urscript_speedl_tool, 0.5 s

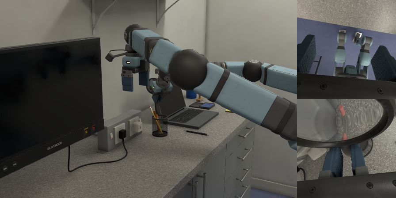R 40 449 1758, -26 83 50, 89 1 46, 17. L -46 270 1248, 0 100 0, 51 0 86, 94. Camera 648, 0 25 97, 100 1 0

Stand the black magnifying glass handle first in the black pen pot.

speedl(in_tool([0.011, 0.014, 0.017, -0.02, 0.00, -0.33]), a=5) # right
rq_move(255) # right
speedl(in_tool([0.000, 0.000, 0.000, 0.00, 0.00, 0.00]), a=5) # left
rq_move(0) # left
